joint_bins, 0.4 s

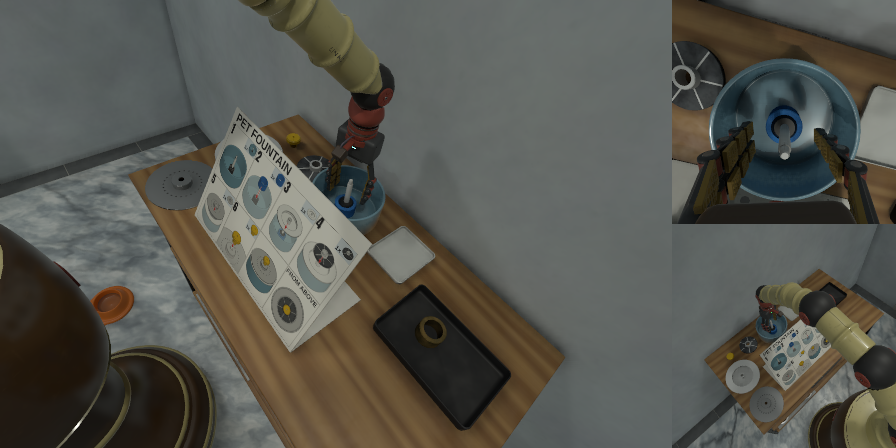R joints 22 56 21 56 0 48 -22, 728 -287 91, 0 0 -100, 0 -100 0, 78. Torso joints 327. Base. Camera 190 -510 687, 56 25 -79, 54 -83 12

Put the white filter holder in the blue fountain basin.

124 103 125 140 128 143 132 86 128 128 128 128
